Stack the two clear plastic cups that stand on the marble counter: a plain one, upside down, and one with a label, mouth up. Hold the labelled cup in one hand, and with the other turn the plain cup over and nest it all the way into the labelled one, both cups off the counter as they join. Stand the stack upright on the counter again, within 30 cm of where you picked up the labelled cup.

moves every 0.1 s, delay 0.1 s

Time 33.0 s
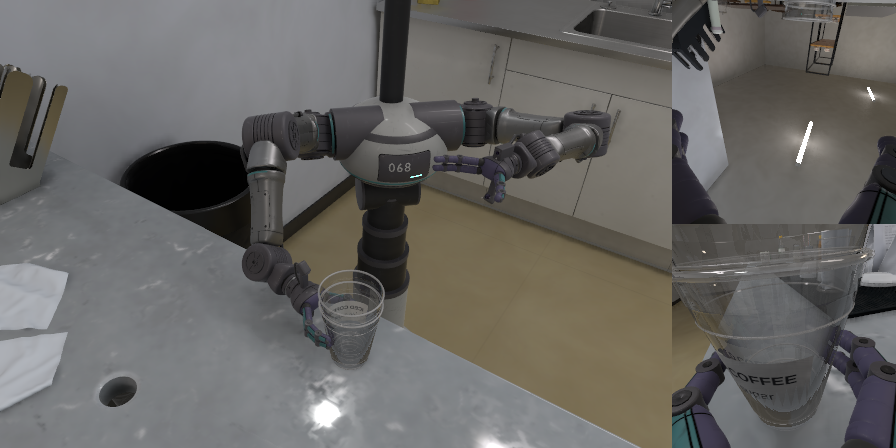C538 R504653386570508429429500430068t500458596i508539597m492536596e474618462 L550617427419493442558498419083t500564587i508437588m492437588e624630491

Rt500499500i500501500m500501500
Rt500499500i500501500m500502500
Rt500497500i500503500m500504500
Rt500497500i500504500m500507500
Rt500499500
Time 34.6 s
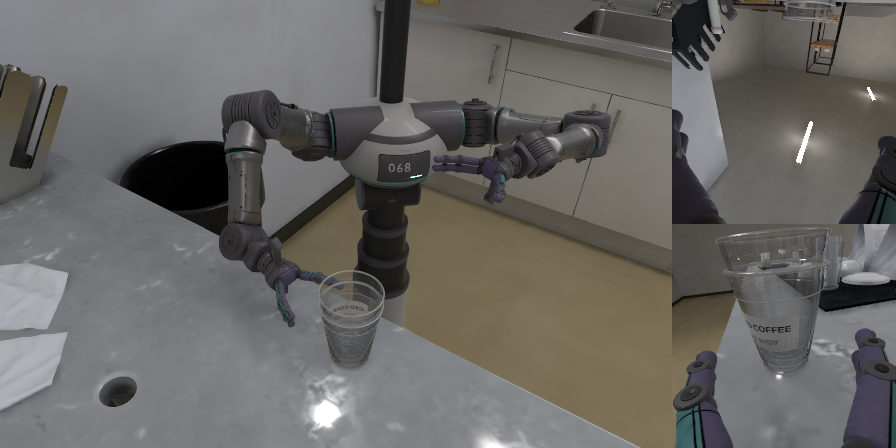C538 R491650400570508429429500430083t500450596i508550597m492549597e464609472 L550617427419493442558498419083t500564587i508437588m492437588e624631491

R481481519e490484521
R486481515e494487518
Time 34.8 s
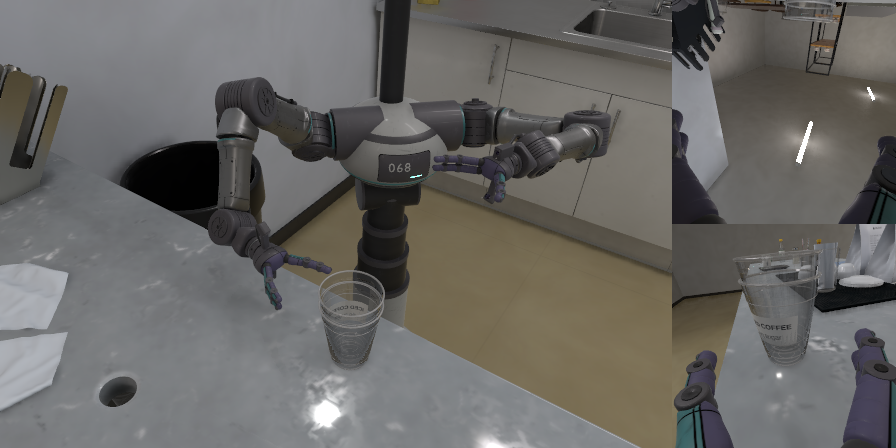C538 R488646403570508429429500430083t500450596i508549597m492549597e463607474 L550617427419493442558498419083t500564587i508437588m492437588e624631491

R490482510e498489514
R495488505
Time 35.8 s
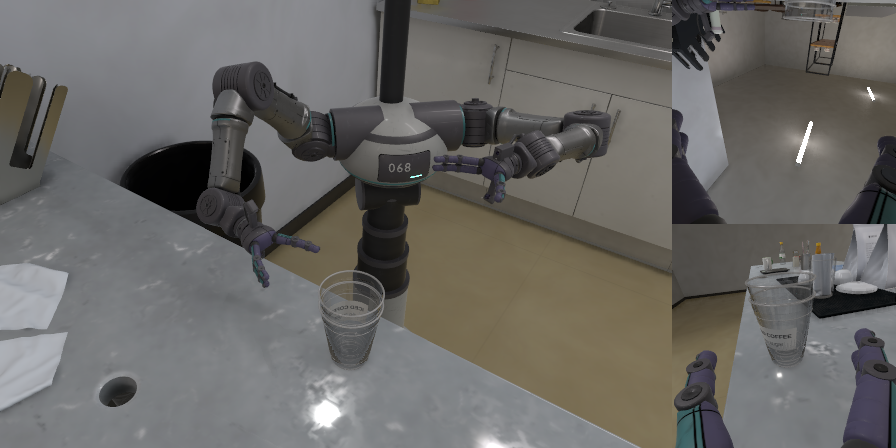C538 R484641407570508429429500430083t500450596i508549597m492549597e461603480 L550617427419493442558498419083t500564587i508437588m492437588e624630491

hold
hold
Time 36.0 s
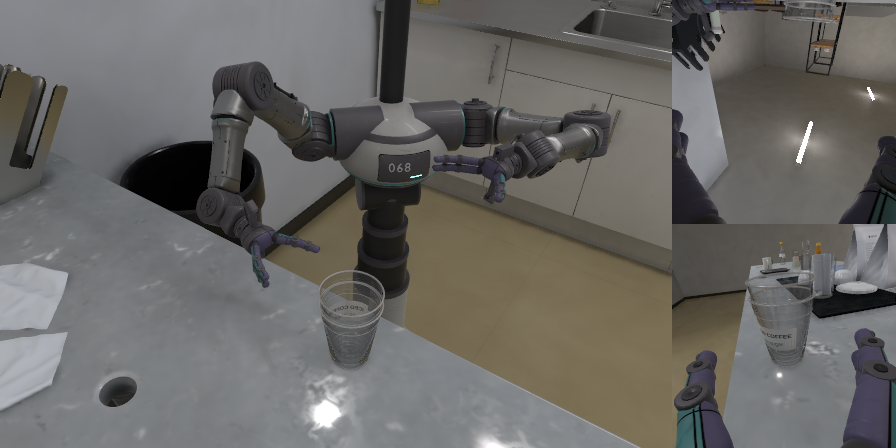C538 R484641407570508429429500430083t500450596i508549597m492549597e461603480 L550617427419493442558498419083t500564587i508437588m492437588e624630491

done
